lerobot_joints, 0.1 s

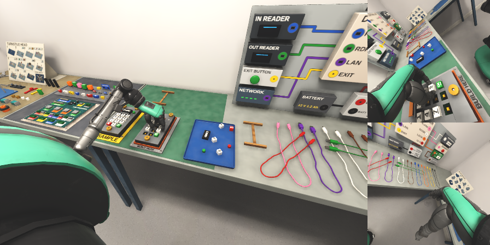R joints 118 106 -67 134 -89 103 -137, 288 -398 363, -1 1 -100, 94 -34 -1, 96, tips 15 -12 123, 21 106 124, 4 106 125, -13 107 122, -28 104 102. L joints 21 45 9 76 81 -96 -76, 453 427 50, 4 -7 -100, -38 92 -8, 8, tips 15 -32 124, 15 -63 125, 7 -45 63, -10 -43 55, -22 -42 51. Torso joints 321. Base. Camera 96 47 506, 64 43 -64, 54 -84 -3
{"right_j1.pos": 117.9, "right_j2.pos": 106.3, "right_j3.pos": -67.2, "right_j4.pos": 133.8, "right_j5.pos": -88.9, "right_j6.pos": 103.0, "right_j7.pos": -136.9, "right_grip.pos": 100, "right_thumb_x.pos": 15.0, "right_thumb_y.pos": -12.0, "right_thumb_z.pos": 123.1, "right_index_x.pos": 21.1, "right_index_y.pos": 105.7, "right_index_z.pos": 124.2, "right_middle_x.pos": 4.0, "right_middle_y.pos": 106.3, "right_middle_z.pos": 125.3, "right_ring_x.pos": -12.5, "right_ring_y.pos": 106.7, "right_ring_z.pos": 121.6, "right_little_x.pos": -28.1, "right_little_y.pos": 104.4, "right_little_z.pos": 102.2, "left_j1.pos": 21.1, "left_j2.pos": 45.2, "left_j3.pos": 9.5, "left_j4.pos": 76.3, "left_j5.pos": 80.9, "left_j6.pos": -96.5, "left_j7.pos": -76.4, "left_grip.pos": 8, "left_thumb_x.pos": 15.4, "left_thumb_y.pos": -31.5, "left_thumb_z.pos": 124.4, "left_index_x.pos": 15.4, "left_index_y.pos": -63.4, "left_index_z.pos": 125.3, "left_middle_x.pos": 6.8, "left_middle_y.pos": -44.8, "left_middle_z.pos": 63.1, "left_ring_x.pos": -10.4, "left_ring_y.pos": -43.3, "left_ring_z.pos": 55.5, "left_little_x.pos": -21.9, "left_little_y.pos": -41.6, "left_little_z.pos": 50.9, "t1.pos": 321.0, "forward.pos": 0.0, "left.pos": 0.0, "turn_left.pos": 0.0}

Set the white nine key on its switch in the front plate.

{"right_j1.pos": 117.9, "right_j2.pos": 106.3, "right_j3.pos": -67.1, "right_j4.pos": 133.8, "right_j5.pos": -88.9, "right_j6.pos": 103.0, "right_j7.pos": -136.9, "right_grip.pos": 100, "right_thumb_x.pos": 14.9, "right_thumb_y.pos": -12.0, "right_thumb_z.pos": 123.1, "right_index_x.pos": 21.1, "right_index_y.pos": 105.6, "right_index_z.pos": 124.3, "right_middle_x.pos": 3.9, "right_middle_y.pos": 106.3, "right_middle_z.pos": 125.3, "right_ring_x.pos": -12.6, "right_ring_y.pos": 106.7, "right_ring_z.pos": 121.6, "right_little_x.pos": -28.2, "right_little_y.pos": 104.3, "right_little_z.pos": 102.2, "left_j1.pos": 21.2, "left_j2.pos": 45.3, "left_j3.pos": 9.6, "left_j4.pos": 76.5, "left_j5.pos": 81.2, "left_j6.pos": -96.9, "left_j7.pos": -76.1, "left_grip.pos": 10, "left_thumb_x.pos": 15.4, "left_thumb_y.pos": -29.5, "left_thumb_z.pos": 124.4, "left_index_x.pos": 15.4, "left_index_y.pos": -65.4, "left_index_z.pos": 125.3, "left_middle_x.pos": 6.8, "left_middle_y.pos": -44.8, "left_middle_z.pos": 63.1, "left_ring_x.pos": -10.7, "left_ring_y.pos": -43.7, "left_ring_z.pos": 55.2, "left_little_x.pos": -21.5, "left_little_y.pos": -41.6, "left_little_z.pos": 50.9, "t1.pos": 321.0, "forward.pos": 0.0, "left.pos": -0.1, "turn_left.pos": 0.0}
